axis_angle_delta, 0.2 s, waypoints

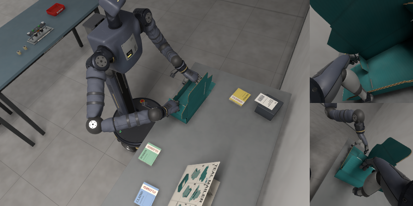R 465 -141 124, 5 25 -97, 18 95 26, 64, tips 15 7 125, 24 86 125, 6 86 125, -10 40 66, -21 39 60. L 482 121 68, 12 -1 -99, -99 -4 -12, 96, tips 15 17 120, 21 -111 121, 4 -111 122, -12 -111 119, -28 -109 99. Base. Camera 837 -760 1255, -36 45 -82, 86 51 -10

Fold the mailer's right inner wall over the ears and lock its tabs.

right position: 0.4 2.1 -1.4; rotation: -0.74 0.53 -0.41 0.6; gripper: 6.3; thumb: 0.0 0.1 0.0; index: 0.1 0.0 0.0; ring: 0.0 0.0 0.0; little: 0.0 0.0 0.0
left position: -0.3 0.1 -1.2; rotation: 0.14 0.99 -0.01 3.2; thumb: 0.0 0.1 0.0; index: 0.1 1.9 0.5; middle: 0.0 0.0 0.0; ring: 0.0 0.0 0.0; little: 0.0 0.0 0.0
base: 0.0 0.0 0.0
